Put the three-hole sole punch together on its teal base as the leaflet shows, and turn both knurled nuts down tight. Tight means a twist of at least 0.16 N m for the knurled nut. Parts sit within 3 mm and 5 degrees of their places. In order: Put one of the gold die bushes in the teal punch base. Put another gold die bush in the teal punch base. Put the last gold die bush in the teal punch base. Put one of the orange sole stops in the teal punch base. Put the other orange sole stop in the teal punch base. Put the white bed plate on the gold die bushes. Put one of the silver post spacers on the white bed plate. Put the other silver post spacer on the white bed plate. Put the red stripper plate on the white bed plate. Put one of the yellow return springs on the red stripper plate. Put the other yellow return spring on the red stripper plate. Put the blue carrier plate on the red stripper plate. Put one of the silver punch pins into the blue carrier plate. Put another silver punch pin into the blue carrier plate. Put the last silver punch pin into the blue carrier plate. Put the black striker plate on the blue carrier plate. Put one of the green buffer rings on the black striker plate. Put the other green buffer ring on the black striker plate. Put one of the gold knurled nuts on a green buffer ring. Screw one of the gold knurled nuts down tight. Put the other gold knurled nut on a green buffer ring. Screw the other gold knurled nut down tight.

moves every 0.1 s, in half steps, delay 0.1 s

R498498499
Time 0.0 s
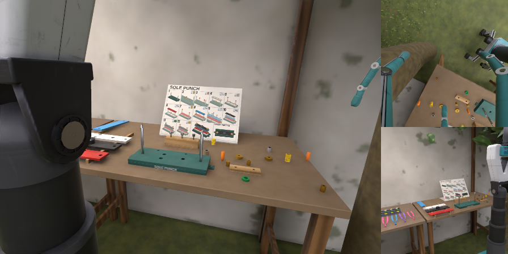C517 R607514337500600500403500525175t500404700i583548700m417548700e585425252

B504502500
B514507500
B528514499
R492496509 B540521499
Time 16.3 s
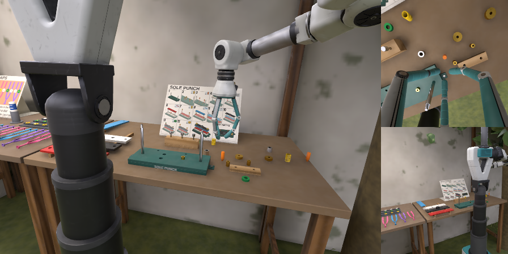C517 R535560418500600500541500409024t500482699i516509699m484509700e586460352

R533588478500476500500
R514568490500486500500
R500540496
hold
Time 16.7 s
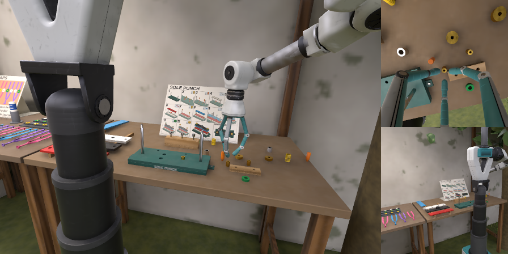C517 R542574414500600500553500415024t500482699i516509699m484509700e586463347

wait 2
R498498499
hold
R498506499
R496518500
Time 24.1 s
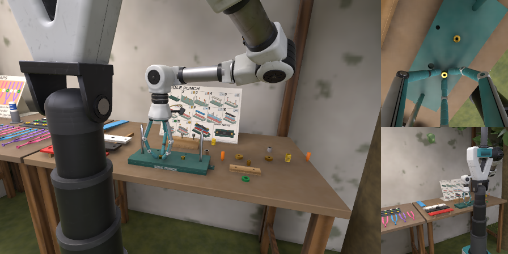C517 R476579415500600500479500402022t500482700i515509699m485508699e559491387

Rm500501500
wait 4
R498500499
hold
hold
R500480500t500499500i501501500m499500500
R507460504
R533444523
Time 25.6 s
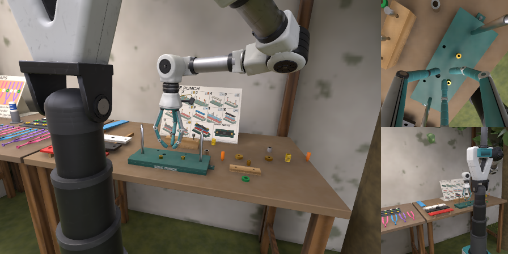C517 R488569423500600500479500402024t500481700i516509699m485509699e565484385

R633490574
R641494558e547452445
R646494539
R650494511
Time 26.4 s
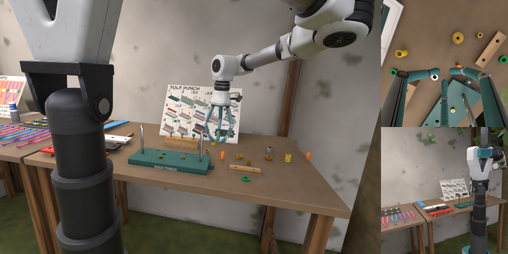C517 R539568431500600500478500402024t500481700i516509699m485509699e583467359

R625506424
R608518432
R586530444
R557538463
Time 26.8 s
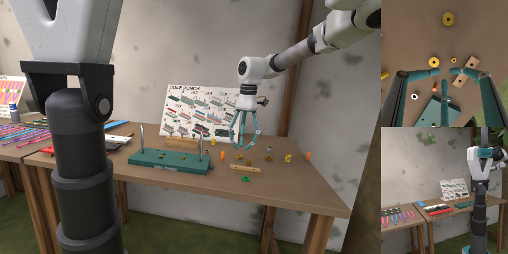C517 R557570421500600500478500402024t500481700i516509699m485509699e586462346

R530540479
R511528490
hold
hold
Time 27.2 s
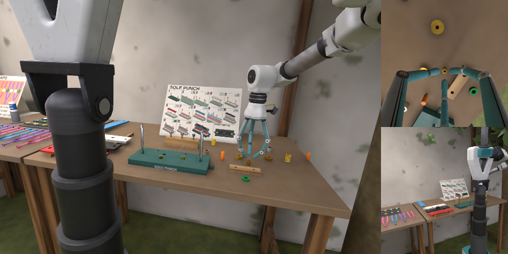C517 R562576417500600500478500402024t500481700i516509699m485509699e587462342

hold
hold
R496510500
R496522500
R496530500
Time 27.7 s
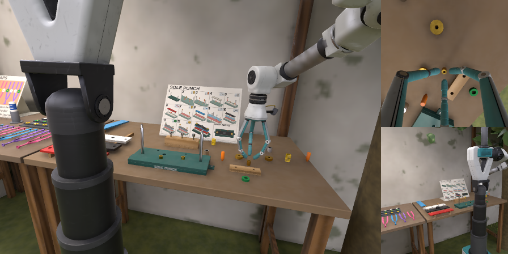C517 R563576417500600500478500402024t500481700i516509699m485509699e587462342

R497528501
R497518498
hold
hold
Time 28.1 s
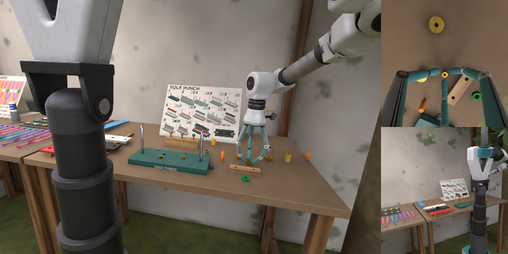C517 R562581417500600500478500402024t500481700i516509699m485509699e586465343

Rt500503500i498499500m502499500
Rt500505500i496498500m503498500
Rt500505500i496498500m503498500
Rt500505500i496498500m503498500
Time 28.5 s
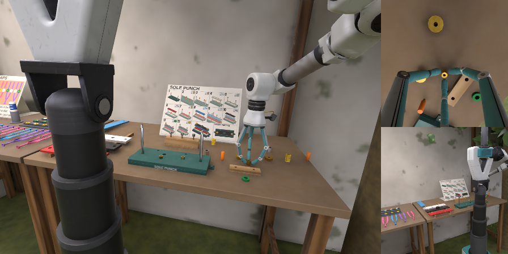C517 R562582417500600500478500402017t500485700i513508699m487508699e586465343

Rt500505500i496498500m503498500
Rt500505500i496497500m503498500
Rt500501500i500499500m500501500
Rt500506497i493496497m507496497
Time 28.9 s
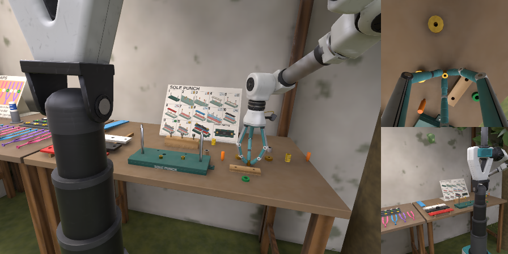C517 R562582417500600500478500402011t500489700i511507700m489506699e586465343

Rt500511495i487492494m513492494
Rt500514494i482490492m517490493
hold
Rt500512496i483489493
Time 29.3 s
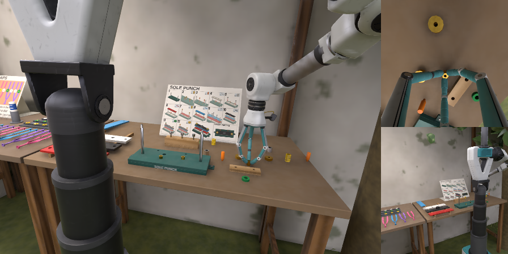C517 R562582417500600500478500402008t500492698i510507699m490506699e586465343

Rt500511496
Rm517491493
hold
hold
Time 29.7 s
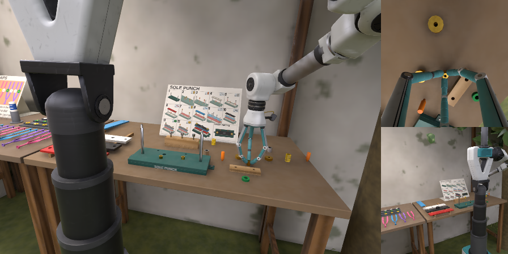C517 R562582417500600500478500402008t500492698i510506699m490506699e586465343

R496476500
R488452504
R459428516e505478503
R423420527e502486523
R387432542e494506553
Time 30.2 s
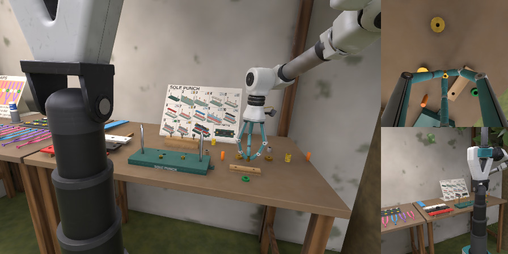C517 R561576418500600500478500402008t500492698i510506699m490506699e587463343

R365454551e485524578
R350474551e476538596
R344484547e469540604
R339490532
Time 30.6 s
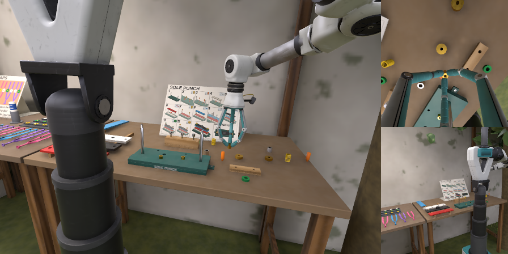C517 R537567427500600500478500402008t500492698i510506699m490506699e583467359

R337490521i482490492
R336492504
R336494489
R339498477
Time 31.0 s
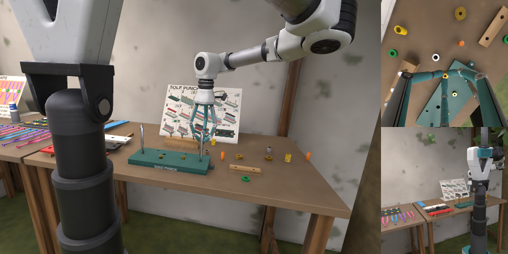C517 R514566430500600500478500402008t500492698i509507699m490506699e577473372

R345502471
R363516473
R386530477e438544555
R425540483
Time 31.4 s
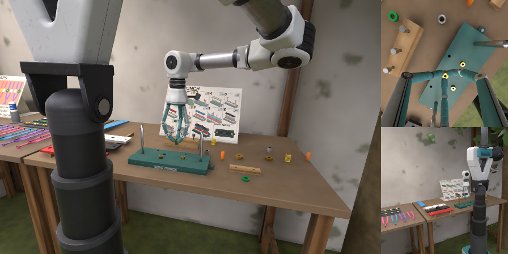C517 R488567426500600500478500402008t500492698i509507699m490506699e566482386

R459542490m518492493
R484530495
hold
hold
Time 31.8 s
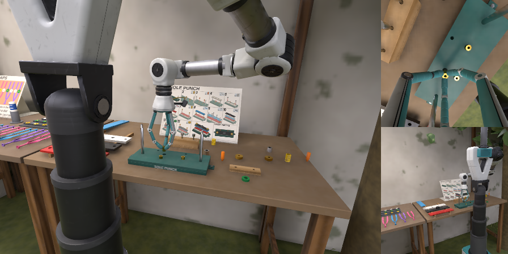C517 R478574424500600500478500402008t500492698i509507699m490506699e559487391

hold
hold
R498500499
R498504499
R500508500
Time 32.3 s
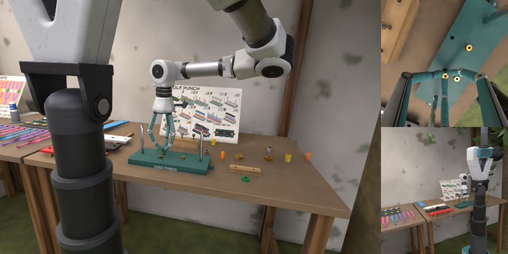C517 R479574424500600500478500402008t500492698i509507699m490506699e559488391

R498510499t500510497
R498512499
R497512498
R498512499
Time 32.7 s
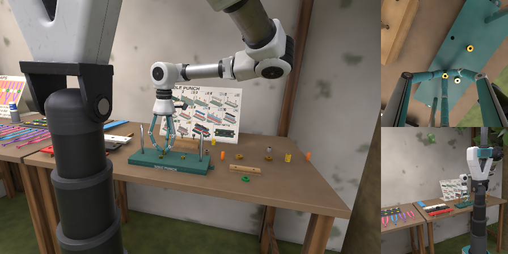C517 R479576424500600500478500402008t500491699i509506699m490506699e559488390

R498512499
R498508499t500505498i491495496m509496497
Rt500500499i500500501m500500501
R497500498t500499500i501500500m499500500
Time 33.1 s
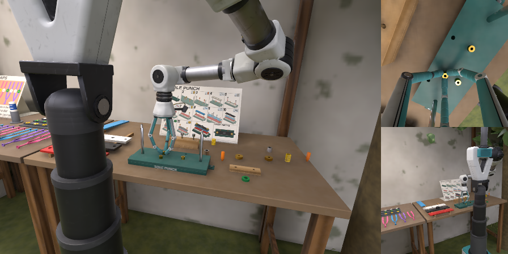C517 R479578424500600500478500402009t500491699i510507699m490506699e559489390

Rt500499500i501501499m499501499
Rt500498500i501501499m499501499
Rt500497500i502501500m498501500
R498498499t500497500i503501500m497502500
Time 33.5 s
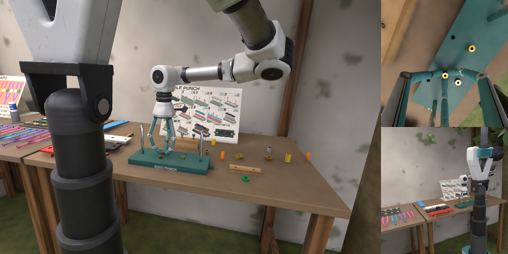C517 R479579424500600500478500402014t500488699i512508699m488508699e559489390

Rt500496500m498501500
Rt500496500i502500500
Rt500497501m500500501
hold
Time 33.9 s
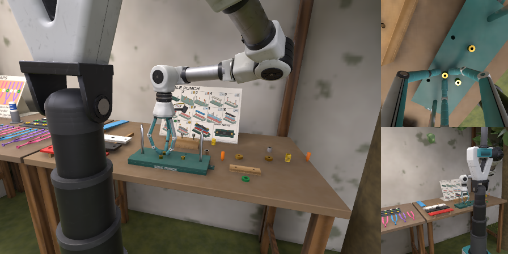C517 R479579424500600500478500402021t500483699i515508699m486509699e559489390

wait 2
R500476500t500499500i501501501m499500500
R509454504
R541436517
R579434532
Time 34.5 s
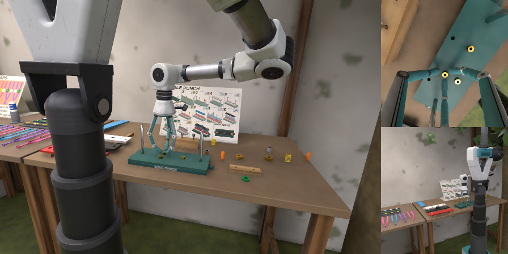C517 R479576425500600500478500402023t500482700i516509700m485509700e559488390

R617446544
R642462546
R653474532
R659478512
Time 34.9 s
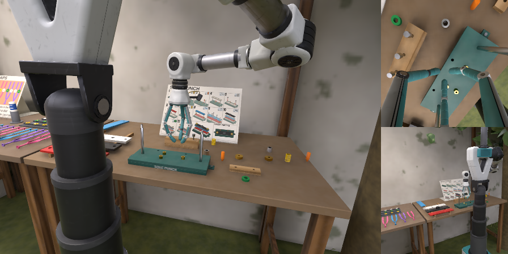C517 R496567431500600500478500402024t500482700i516509700m485509700e569479383

R658480483e567440393
R651486462
R631502451
R606522454
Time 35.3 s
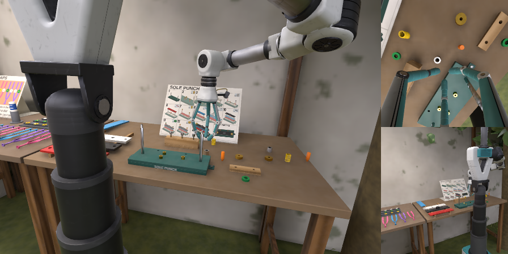C517 R523564431500600500478500402024t500481700i516509700m485509700e580470366

R570536469
R537540483
R512530493
hold
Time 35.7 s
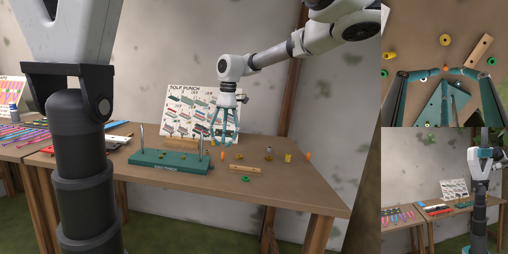C517 R537569425500600500478500402024t500482700i516509700m485509700e584467355

hold
hold
hold
R497516498
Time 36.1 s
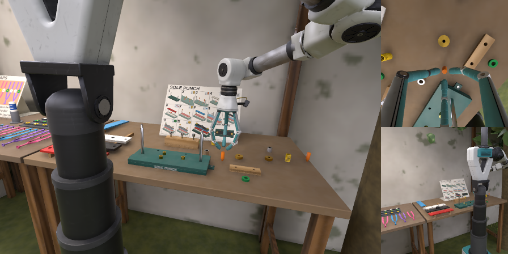C517 R538571425500600500478500402024t500482700i516509700m485509700e584468355

R497530498
R497542498
R498538499
R498524499
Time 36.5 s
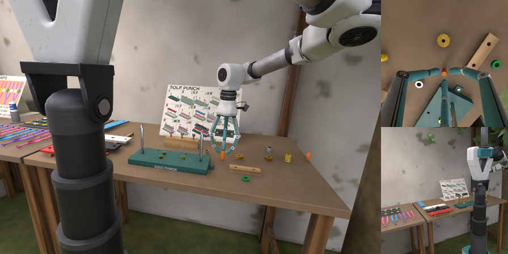C517 R538577425500600500478500402024t500482700i516509700m485509700e583470356

hold
hold
R497500498t500504500i497498500m503499500
Rt500506500i495497500m505497500
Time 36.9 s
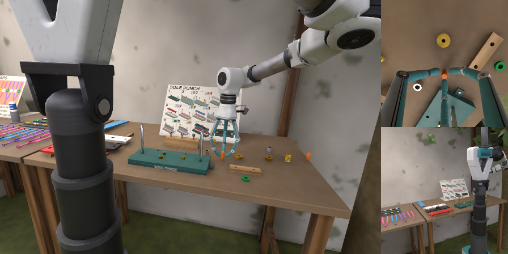C517 R538578424500600500478500402023t500482700i516509700m485509700e583471356

Rt500506500i495497500
Rt500506500i495497500m504497500
Rt500506500i495497500m505497500
Rt500502499i497498499m502499499
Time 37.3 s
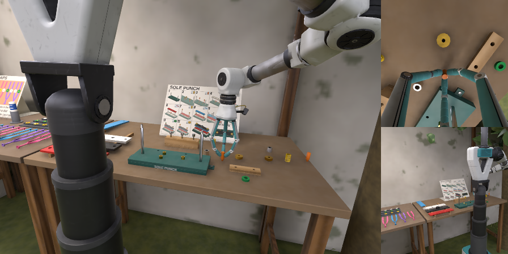C517 R538579424500600500478500402011t500489700i511506700m489506700e583471356

Rt500506497i491494496m509495496
Rt500512495i484491493m515491493
Rt500514494i482489491m518490492
hold
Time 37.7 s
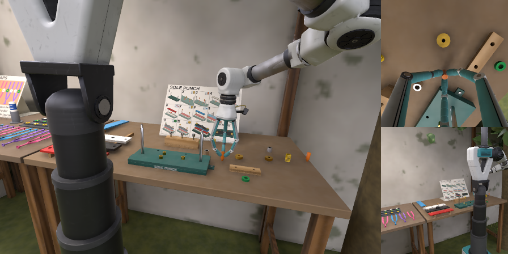C517 R538579424500600500478500402009t500490699i509506700m490506699e583471356

Rt500513495
hold
hold
R491474499
R478452500500496500500
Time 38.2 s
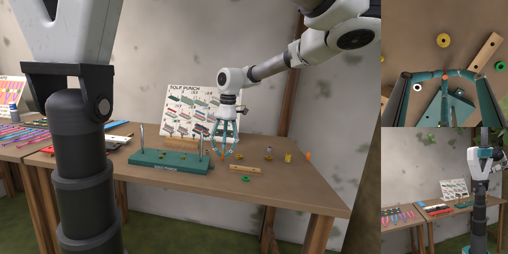C517 R538579424500600500478500402008t500490699i509506699m490506699e583471356

R440432502500490500500
R398430503500480500500e491496544
R363440507498474499500e478508574
R346456506498470499500
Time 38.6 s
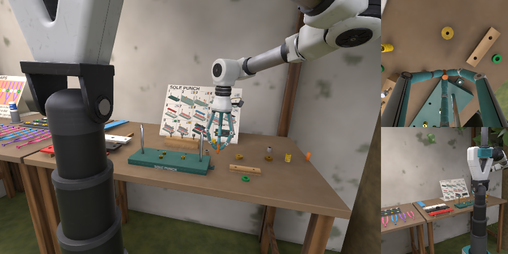C517 R530570425500600501483501402008t500490699i509506699m490506699e583469359

R354482506498472499500
R374504504500474500500
R413526501500482500500
R451536499500488500500
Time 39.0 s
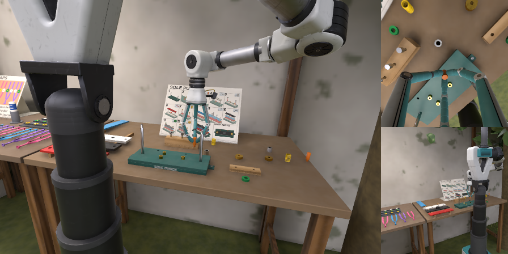C517 R506566426500600500499500400008t500490699i509506699m490506699e576474375

R479530499
R494516498
hold
hold
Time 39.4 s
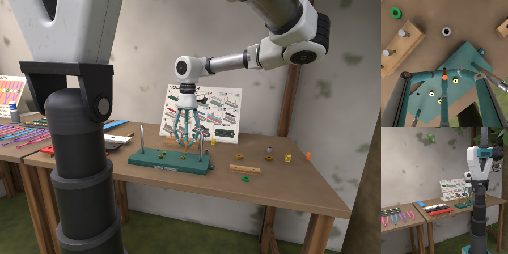C517 R500571426500600500504500400008t500490699i509506699m490506699e572478379

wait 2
R497502498
R497506498
R497510498
R498512499t500512496m518490492
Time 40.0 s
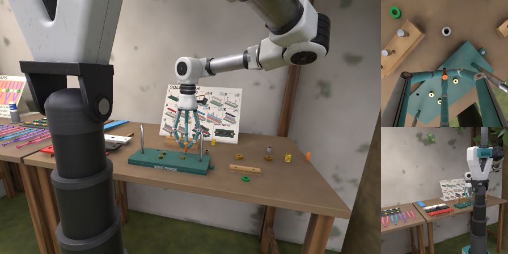C517 R500571426500600500504500400008t500490699i509506699m490506699e572479378

R498512499
R498512499
R498512499
R498512499t500509497i487492494m514493494
